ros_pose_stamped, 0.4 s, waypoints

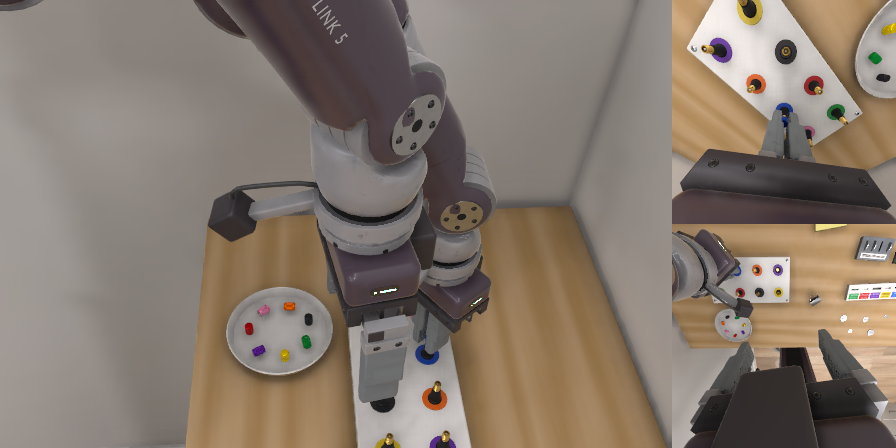R 414 -10 258, 0 0 -100, 0 -100 0, 94. L 531 102 56, 1 -1 -100, -43 90 -1, 9. Camera 318 -321 718, 16 67 -72, 97 -23 0
right_pose: {position: {x: 0.4139, y: -0.0097, z: 0.2579}, orientation: {x: 1.000, y: 0.000, z: -0.001, w: 0.001}}
right_gripper: {position: 0.0940}
left_pose: {position: {x: 0.5314, y: 0.1017, z: 0.0563}, orientation: {x: -0.221, y: 0.975, z: -0.005, w: 0.002}}
left_gripper: {position: 0.0093}

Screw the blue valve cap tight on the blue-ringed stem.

right_pose: {position: {x: 0.4136, y: -0.0095, z: 0.2581}, orientation: {x: 1.000, y: 0.000, z: 0.000, w: 0.000}}
left_pose: {position: {x: 0.5303, y: 0.1013, z: 0.0562}, orientation: {x: 0.219, y: 0.976, z: -0.001, w: -0.002}}
left_gripper: {position: 0.0003}
